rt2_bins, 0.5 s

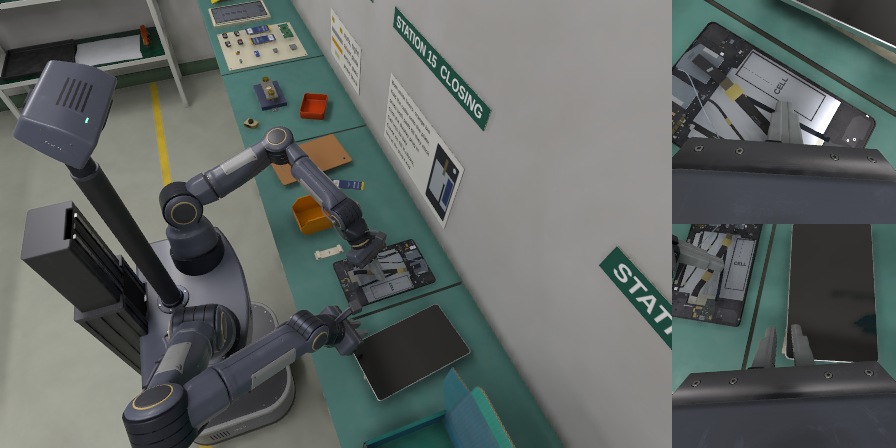R 431 -297 909, 61 16 -78, 26 -97 0, 18. L 562 -129 830, 30 -53 -79, -88 -48 0, 0. Base. Camera 248 -677 1897, 19 58 -80, 95 -32 -1

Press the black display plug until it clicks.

0 128 128 128 128 128 128 213 158 131 122 130 128 140 255 128 128 128
